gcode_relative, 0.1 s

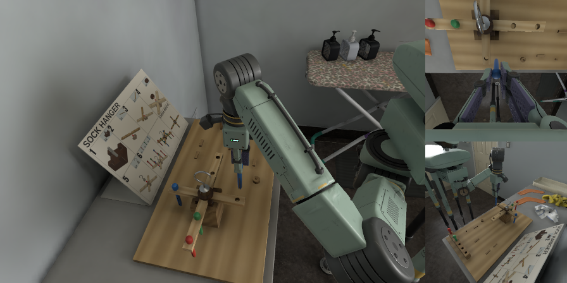R 594 12 249, 0 0 -100, -21 -98 0, 16. Base. Camera 600 451 757, 9 -71 -70, -100 -4 -9

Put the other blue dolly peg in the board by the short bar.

G91 G1 X1.9 Y8.0 Z-0.8 A0.0 B0.0 C0.0 S0.1
